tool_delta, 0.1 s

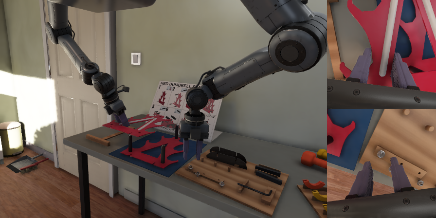R 113 332 685, 0 100 0, 100 0 1, 34. L -173 298 921, 34 90 26, 61 0 -79, 38. Base. Camera 400, 1 24 97, 100 -4 0

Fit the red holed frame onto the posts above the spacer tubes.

R501500500 L513546506499502497462
